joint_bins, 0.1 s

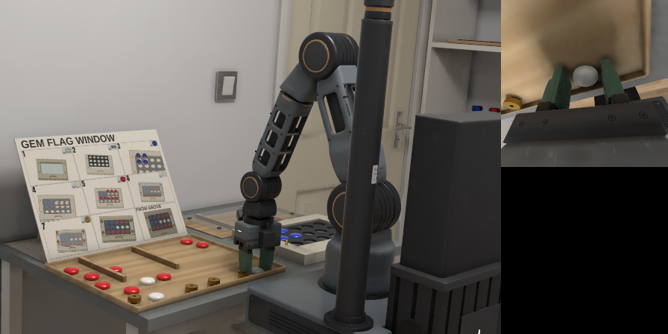R joints -6 15 143 1 22 15, 332 27 20, -1 0 -100, -17 -99 0, 43. Torso joints 471. Base. Camera -876 1197 561, 72 -67 -18, -67 -74 7

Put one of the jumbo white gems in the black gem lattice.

128 128 128 128 128 128 71 128 128 128 128
